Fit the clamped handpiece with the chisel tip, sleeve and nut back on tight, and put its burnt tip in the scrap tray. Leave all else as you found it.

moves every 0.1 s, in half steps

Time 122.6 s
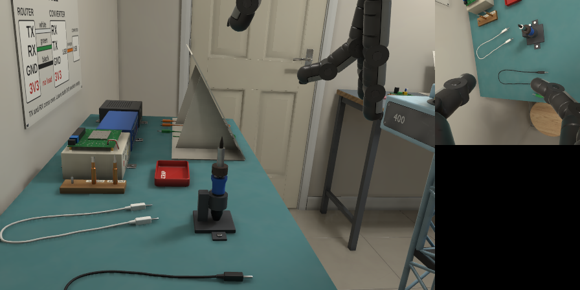C519 R520507363450582529584554494079t500442676i530625657m500544678r470625657e616385417

R472532557472524493500t500509500
R472532555474524493500t500509500m500498500
R470532553474524493500t500501500m500498500
R472532555472524493500t500507499i500498502m500487498r500498502
R472534555472524493500t500502500i500499500m500499500r500499500
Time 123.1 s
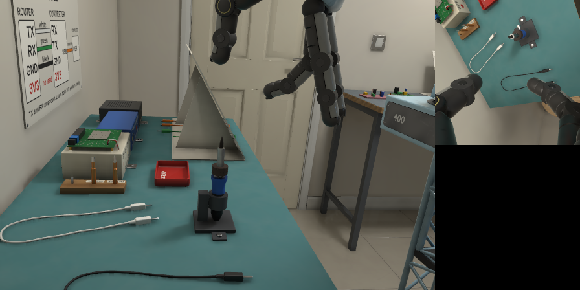C519 R513516377461590517582543462064t500451676i530625657m500539678r470625657e614384422

R472534555472524493500t500505500m500503500
R474536553474524493500i500502498r500502498
R474536553474524495500i500503497r500503497
R479530539478518495500i500503497r500503497
R487518524486510498500i500505496r500505496
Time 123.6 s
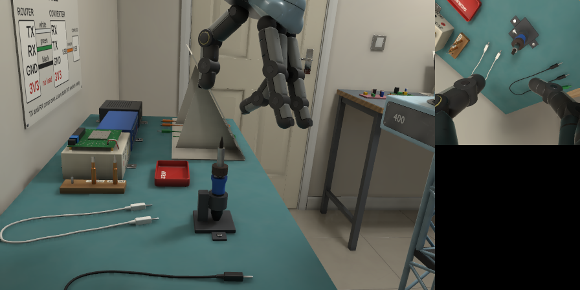C519 R506525390469595502572526436062t500456676i530620661m500541678r470620661e610385424

R496510512492506498500i500503497r500503497e490500512
R498508510494506498500e489500518
R496508512496506498500i500505496r500505496e487502518
R496508510496504500500i500503497r500503497e487502518
R496508508494504500500e487500520
